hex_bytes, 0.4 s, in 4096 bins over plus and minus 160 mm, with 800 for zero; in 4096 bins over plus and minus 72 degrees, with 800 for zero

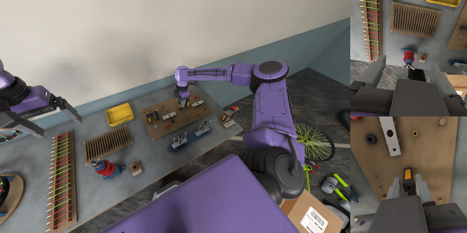R 37 557 500, 0 100 -1, -47 1 88, 32. L -357 308 186, 0 100 0, 89 0 45, 94. Base. Head -27 55. Camera 620, 0 82 58, 100 0 0

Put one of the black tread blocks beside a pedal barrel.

800800800800800800EDD800800800800800800000800800800800800
